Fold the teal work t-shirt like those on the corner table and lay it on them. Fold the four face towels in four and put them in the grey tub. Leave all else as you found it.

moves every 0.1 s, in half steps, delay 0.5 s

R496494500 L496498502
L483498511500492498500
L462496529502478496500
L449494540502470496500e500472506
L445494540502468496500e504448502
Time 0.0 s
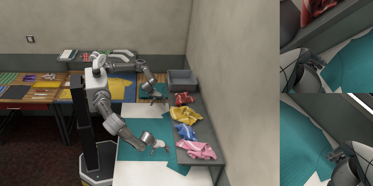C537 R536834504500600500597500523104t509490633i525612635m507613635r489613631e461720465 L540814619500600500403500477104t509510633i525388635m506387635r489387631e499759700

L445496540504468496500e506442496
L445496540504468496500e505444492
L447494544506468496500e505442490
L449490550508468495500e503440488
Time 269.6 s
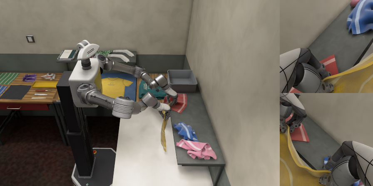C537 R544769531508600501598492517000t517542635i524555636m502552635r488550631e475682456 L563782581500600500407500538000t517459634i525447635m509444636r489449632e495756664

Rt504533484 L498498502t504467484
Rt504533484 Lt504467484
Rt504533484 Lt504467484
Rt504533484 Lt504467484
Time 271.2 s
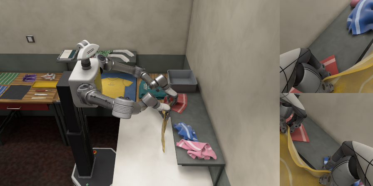C537 R544769531508600501598491517000t517542635i524555636m502552635r488550631e476682456 L563782580500600500408500538000t517459634i525447635m509444636r489449632e495756664

Rt504533484 Lt504467484
Rt504533484 Lt504467484
Rt504533484 Lt504467484
Rt504533484 Lt504467484
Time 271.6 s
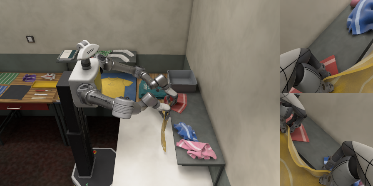C537 R544769531508600501598491517000t517542635i524555636m502552635r488550631e476682456 L563782580500600500408500538000t517459634i525447635m509444636r489449632e495756664

Rt504533484 Lt504467484
Rt504533484 Lt504467484
Rt504533484 Lt504467484
Rt504533484 Lt504467485i495519491r500499500
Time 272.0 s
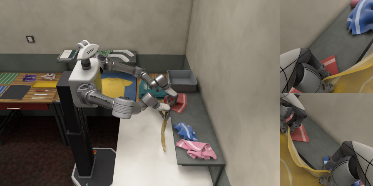C537 R544769531508600501598491517000t517542635i524555636m502552635r488550631e476682456 L563782580500600500408500538000t517459634i525447635m509444636r489449632e495756664

Rt504533484 L498502504t502479491i498509496m498503497r499492501
Rt504533484 L500506506t498503498i500488501m499486499r499480501
Rt504533484 L498508506t497520500i501475501m500475499r500471500
Rt504533484 L498508504t496525500i499474499m499476500
Rt504533484 L496506502t497519501i499481499r500489499
Rt504533484 L496506500t499507500i499493499m499496500r500496499
Rt504533484 L496506500t500501500
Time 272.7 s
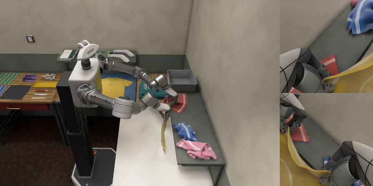C537 R544769531508600501598491517000t517542635i524555636m502552635r488550631e476682456 L563782581500600500408500538000t517459634i526445636m508443636r489444632e495756664

Rt504533484 L498504502t500499500
Rt504533484 L498504502
Rt504533484
Rt504533484 L496502502
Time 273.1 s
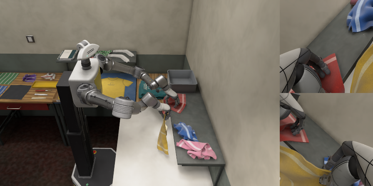C537 R544769531508600501598491517000t517542635i524555636m502552635r488550631e476682456 L563784581500600500408500538048t513482634i525418635m507417635r489418632e495757664

Rt504533484 L496502502
Rt504533484 L498502502
Rt504533484 L498502502
Rt504533484
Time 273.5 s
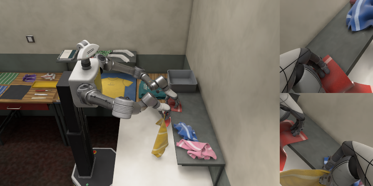C537 R544769531508600501598491517000t517542635i524555636m502552635r488550631e476682456 L563786581500600500408500538048t513481634i525417635m507418635r489417631e494758664

Rt504533484
Rt504533484 Lm499499500
Rt504533484
Rt504533484
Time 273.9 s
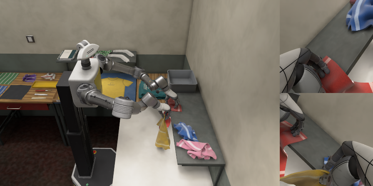C537 R544769531508600501598491517000t517542635i524555636m502552635r488550631e476682456 L563786581500600500408500538048t513481634i525417635m507418635r489417631e494758664

Rt504533484 Li501500501
Rt504533484
Rt504533484 Lm500499501
Rt504533484
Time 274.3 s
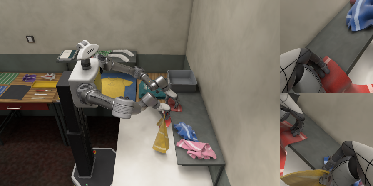C537 R544769531508600501598491517000t517542635i524555636m502552635r488550631e476682456 L563786581500600500408501538048t513481634i525417635m506418635r489417631e494758664

Rt504533484
Rt504533484
Rt504533484 Li500500499
Rt504533484
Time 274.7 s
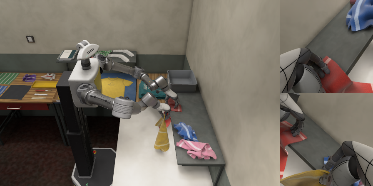C537 R544769531508600501598491517000t517542635i524555636m502552635r488550631e476682456 L563786581500600499408501538048t513481634i525417636m506418635r489417631e494758664

Rt504533484
Rt504533484 Lm500498500
Rt504533484
Rt504533484
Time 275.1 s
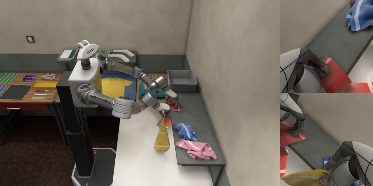C537 R544769531508600501598491517000t517542635i524555636m502552635r488550631e476682456 L563786581501600499408501538048t513481634i525418636m506418635r489417631e494758664

Rt504533484 L498502502
Rt504533484
Rt504533484 Li500500501m501498501
Rt504533484
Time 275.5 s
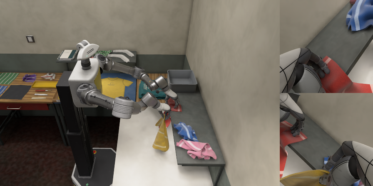C537 R544769531508600501598491517000t517542635i524555636m502552635r488550631e476682456 L563786581500600500408501538048t513481634i525417635m506418635r489417631e494758664

Rt504533484
Rt504533484
Rt504533484 Lm500499501
Rt504533484
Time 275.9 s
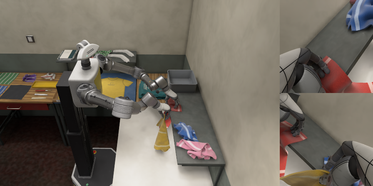C537 R544769531508600501598491517000t517542635i524555636m502552635r488550631e476682456 L563786581500600500408501538048t513481634i525417635m506417635r489417631e494758664

Rt504533484
Rt504533484 Lm499498501
Rt504533484
Rt504533484 Li501500499m499498500
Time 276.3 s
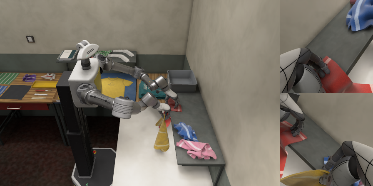C537 R544769531508600501598491517000t517542635i524555636m502552635r488550631e476682456 L563786581501600499408501538048t513481634i525418636m507417635r489417631e494758664

Rt504533484
Rt504533484
Rt504533484
Rt504533484 Lm500498501
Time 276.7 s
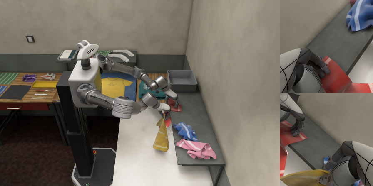C537 R544769531508600501598491517000t517542635i524555636m502552635r488550631e476682456 L563786581501600499408501538048t513481634i525418636m507417636r489417631e494758664

Rt504533484 Li500500501
Rt504533484
Rt504533484
Rt504533484
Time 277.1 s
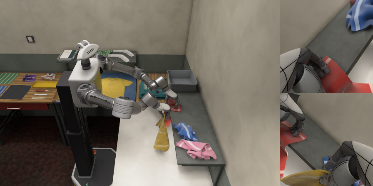C537 R544769531508600501598491517000t517542635i524555636m502552635r488550631e476682456 L564786581500600499408501538048t513481634i525418635m506417635r489417631e494758664

Rt504533484
Rt504533484
Rt504533484
Rt504533484 Li499500500m500499501
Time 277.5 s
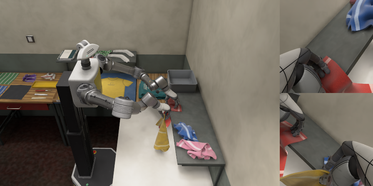C537 R544769531509600501598491517000t517542635i524555636m502552635r488550631e476682456 L563786581501600499408501538048t513481634i525417636m506417635r489417631e494758664

Rt504533484
Rt504533484
Rt504533484
Rt504533484
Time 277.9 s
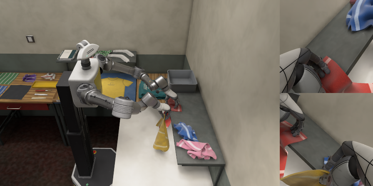C537 R544769531508600501598491517000t517542635i524555636m502552635r488550631e476682456 L563786581501600499408501538048t513481634i525418636m506417635r489417631e494758664

Rt504533484
Rt504533484
Rt504533484 Li500500499
Rt504533484
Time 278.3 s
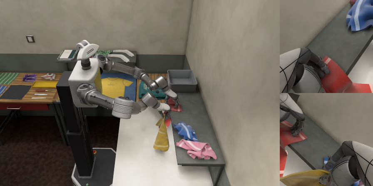C537 R544769531508600501598491517000t517542635i524555636m502552635r488550631e476682456 L563786581501600499408501538048t513481634i524418636m506417636r489417631e494758664

Rt504533484 Li501500500m500498500
R496498500t504533484
R492494478t504533484
R484490449t504533484
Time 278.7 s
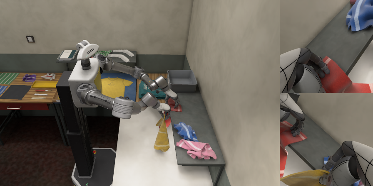C537 R544769531508600501598491517000t517542635i524555636m502552635r488550631e476682456 L563786581501600499408501538048t513481634i524418636m506418636r489417631e494758664

R479488431t504533484e447494456
R479488427t504533484e443492458 Lm500498501
R481488429t504533484e443494462
R483488429t504533484e443496464
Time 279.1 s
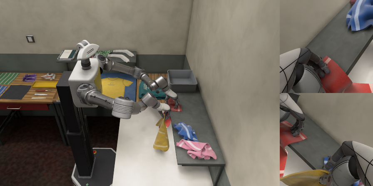C537 R544769531508600501598491517000t517542635i524555636m502552635r488550631e475682456 L564786581501600499408501538048t513481634i525417635m506417635r489417631e494758664

R483488431t504533484e443496466
R481488431t504533484e442500468
R481490431t504533484e442508470
R483492429t504533484e442514470 Li499500501
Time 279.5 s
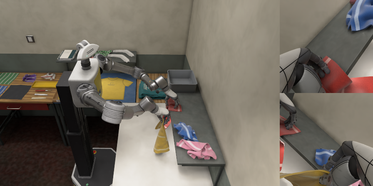C537 R540767516509600501598491517000t517542635i524555636m502552635r488550631e464681447 L563786581501600500408501538048t513481634i525417635m506417635r489417631e494758664

R487494429t504533484e448508478
R489496429t504533484e453506481
R489498429t504533484e455512483 Li500499500
R489498429t504533484 Li500499499
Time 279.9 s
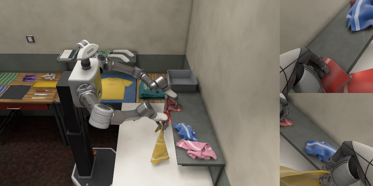C537 R537765500509600501598491517000t517542635i524555636m502552635r488550631e450680439 L563786581501600499408501538048t513481634i525417635m506417635r489417631e494758664

R489498429t504533484 Lm501499500
R489496429t504533484
R489498429t504533484
R489498431t504533484 Li501500500m500499501
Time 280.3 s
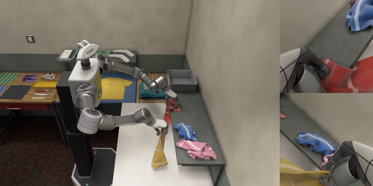C537 R534764484509600501598491517000t517542635i524555636m502552635r488550631e437683433 L563786581501600499408501538048t513481634i524418636m506417635r489417631e494758664

R491498455t504533484
Rt504533484 Lm499499501
Rt504533484
Rt504533484
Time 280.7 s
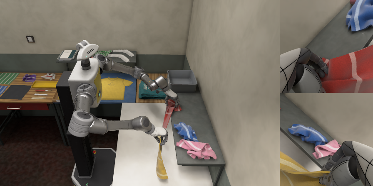C537 R531764468509600501598491517000t517542635i524555636m502552635r488550631e427684430 L563786581500600499408501538048t513481634i524417635m507417635r489417631e494758664

Rt504533484 Li500500501
Rt504533484
Rt504533484
Rt504533484 Lm499499500
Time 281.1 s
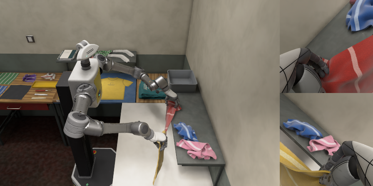C537 R530764460509600501598491517000t517542635i524555636m502552635r488550631e421685430 L563786581501600499408501538048t513481634i525417635m507417635r489417631e494758664

Rt504533484
Rt504533484
Rt504533484
Rt504533484
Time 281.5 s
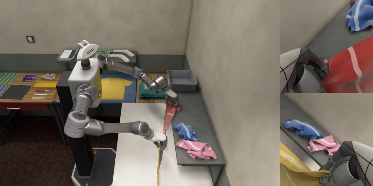C537 R530764460509600501598491517000t517542635i524555636m502552635r488550631e422685430 L563786581501600499408501538048t513481634i525417636m507417635r489417631e494758664

Rt504533484
Rt504533484
Rt504533484 Li500500499
Rt504533484
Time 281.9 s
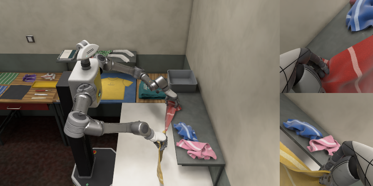C537 R530764460509600501598491517000t517542635i524555636m502552635r488550631e422685430 L563786581501600499408501538048t513481634i525417636m506417635r489417631e494758664

Rt504533484
Rt504533484
Rt504533484 Lm499499501
Rt504533484
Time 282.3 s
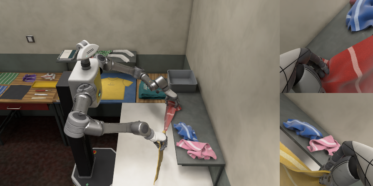C537 R530764460509600501598491517000t517542635i524555636m502552635r488550631e422685430 L563786581501600499408501538048t513481634i525417636m506417635r489417631e494758664

Rt504533484
Rt504533484 Li501501501
Rt504533484
Rt504533484 Lm500499501
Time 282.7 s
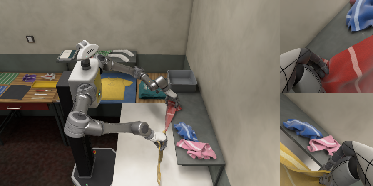C537 R530764460509600501598491517000t517542635i524555636m502552635r488550631e422685430 L563786581500600499408501538048t513481634i525417635m506417635r489417631e494758664

Rt504533484
Rt504533484
Rt504533484
Rt504533484
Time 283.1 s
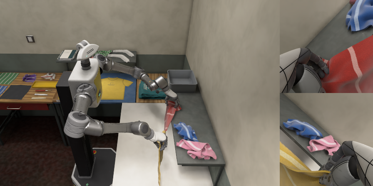C537 R530764460509600501598491517000t517542635i524555636m502552635r488550631e422685430 L563786581501600499408501538048t513481634i525417635m506417635r489417631e494758664

Rt504533484
Rt504533484
Rt504533484 Li500501499
Rt504533484 Lm500499500
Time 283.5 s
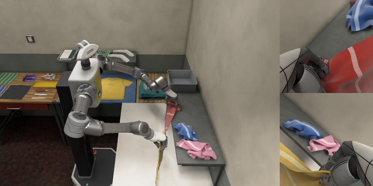C537 R530764460509600501598491517000t517542635i524555636m502552635r488550631e422685430 L563786581501600499408501538048t513481634i525417636m507418636r489417631e494758664

Rt504533484
Rt504533484
Rt504533484 Lm499498500
Rt504533484
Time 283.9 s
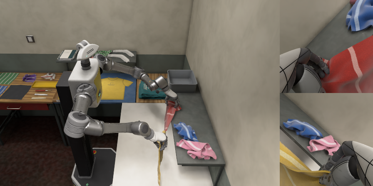C537 R530764460509600501598491517000t517542635i524555636m502552635r488550631e422685430 L563786581501600499408501538048t513481634i525418636m507418636r489417631e494758664

Rt504533484 Li500500501
Rt504533484
Rt504533484 Lm500499501
R496496498t504533484
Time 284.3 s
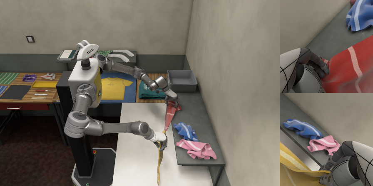C537 R530764460509600501598491517000t517542635i524555636m502552635r488550631e422685430 L564786581501600499408501538048t513481634i525418635m507418635r489417631e494758664

R495496492t504533484
R495496488t504533484
R493496488t504533484
R493494488t504533484
R493494488t504533484
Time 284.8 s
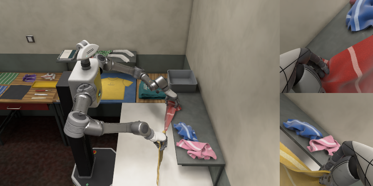C537 R530764460509600501598491517000t517542635i524555636m502552635r488550631e422685430 L563786581501600499408501538048t513481634i525417636m506417635r489417631e494758664

R493494488t504533484
R493496488t504533484
R495496492t504533484 Li500500499
R496496498t504533484
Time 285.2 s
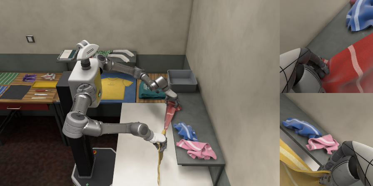C537 R529764457509600501598491517000t517542635i524555636m502552635r488550631e420685429 L563786581501600499408501538048t513481634i525418636m507417635r489417631e494758664

Rt504533484
Rt504533484
R498498502t504533484
Rt504533484
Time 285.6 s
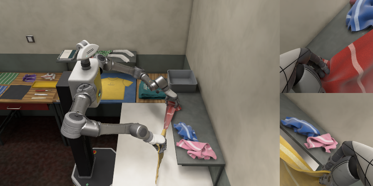C537 R528763454509600501598491517000t517542635i524555636m502552635r488550631e418685429 L563786581501600499408501538048t513481634i525417636m507417635r489417631e494758664

Rt504533484 Li500501501
Rt504533484
Rt504533484
Rt504533484
